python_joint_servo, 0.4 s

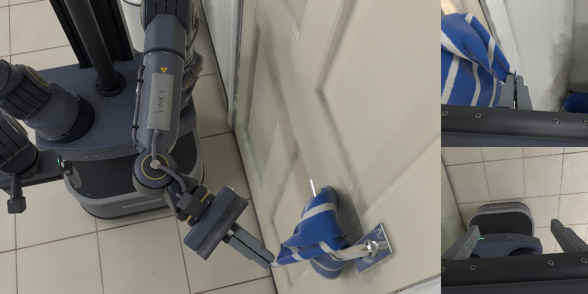R joints -27 10 4 92 -18 88 33, 376 -121 773, 0 0 -100, 0 -100 0, 110. L joints -45 30 -34 74 -83 56 67, 643 259 932, 73 65 -20, 57 -74 -34, 2. Torso joints 133. Camera 766 160 1645, -42 9 -90, 22 98 0
right.servo_j([-0.468, 0.176, 0.067, 1.610, -0.311, 1.543, 0.575])
right.gripper.move(0.110)
left.servo_j([-0.786, 0.516, -0.590, 1.294, -1.444, 0.980, 1.176])
left.gripper.move(0.002)
torso.move(0.133)

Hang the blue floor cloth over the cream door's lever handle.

left.servo_j([-0.798, 0.492, -0.685, 1.484, -1.597, 0.838, 1.661])
left.gripper.move(0.000)
